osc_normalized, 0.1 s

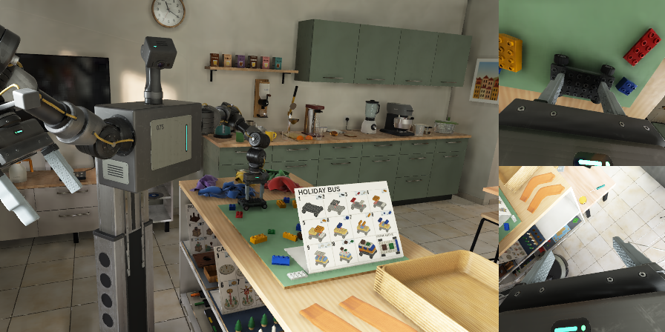R 456 -671 490, 49 27 -83, 40 -91 -6, 110. L 173 574 72, 0 0 -100, -65 -76 0, 65. Base. Camera 975 -1013 702, -45 85 -26, 88 48 5

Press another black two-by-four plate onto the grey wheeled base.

[0.000, 0.000, 0.000, 0.000, 0.000, 0.000, -1.00, 0.038, 0.047, 0.028, -0.002, 0.001, 0.017, -0.37, 0.000, 0.000, 0.000]
